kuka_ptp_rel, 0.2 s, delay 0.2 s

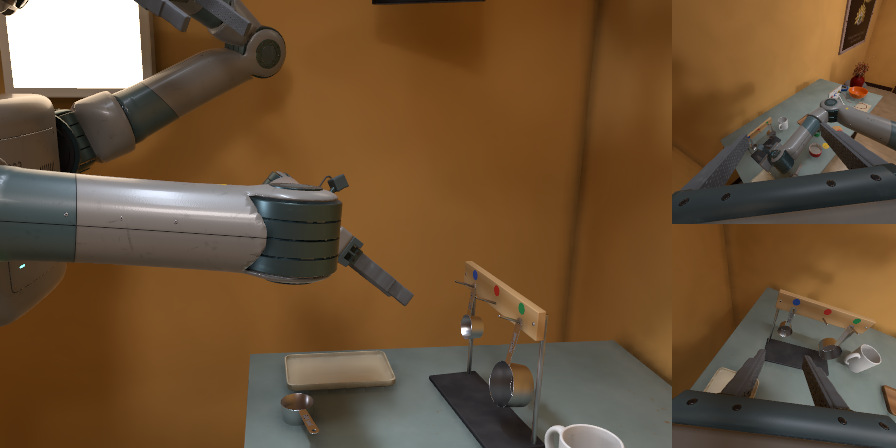R joints 86 4 -96 104 -145 91 86, 667 122 995, 76 8 -65, 22 -96 15, 67. L joints 113 31 -23 137 -77 114 77, 372 129 1431, 72 -48 -50, -55 -83 0, 128. Torso joints 714. Camera 524 -894 1371, 4 97 -24, 100 -4 1

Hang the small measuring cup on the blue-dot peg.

; hold
